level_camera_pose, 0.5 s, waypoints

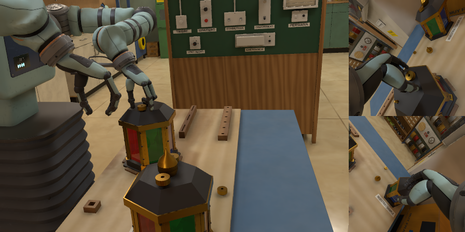R -162 203 610, 0 100 0, 100 0 -6, 28, tips 13 19 104, 18 59 105, 3 59 105. L -113 290 869, 0 100 0, -85 0 53, 37, tips 12 -7 106, 14 -73 107, 4 -42 84. Base. Camera 491, -3 35 94, 100 8 0
R459551403500600500600500494028t500500500i500500500m500500500 L472572467500600500415500553037t500500500i500500500m500500500 B500500500

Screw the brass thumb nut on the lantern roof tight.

R459551403500600500600500494027i501500500 L472572467500600500415500553081t501517498i505485497m501453521
